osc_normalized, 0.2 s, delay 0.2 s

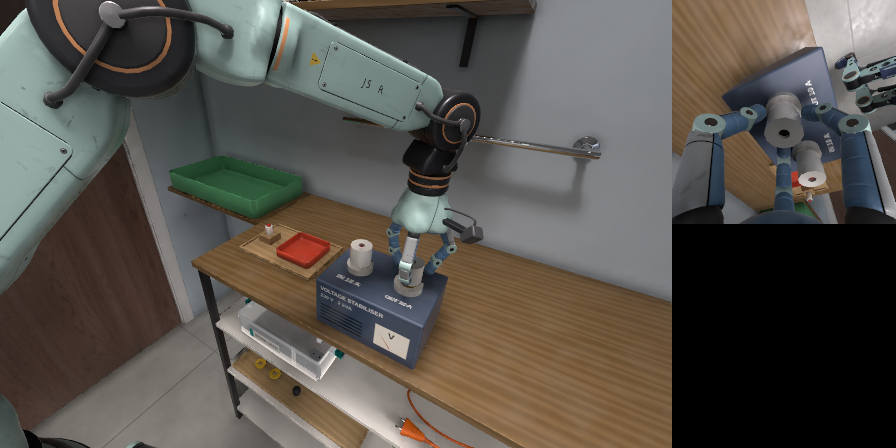R 369 -442 161, 0 1 -100, -32 95 1, 46, tips 0 -32 146, 27 15 146, -27 15 147. Base. Camera -73 -426 486, 83 23 -50, 28 -96 2

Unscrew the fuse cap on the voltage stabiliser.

[0.000, 0.000, 0.000, 0.004, 0.012, -0.641, 0.26, 0.000, 0.000, 0.000, 0.000, 0.000, 0.000, 0.000, 0.000, 0.000, 0.000, 0.000, 0.000]
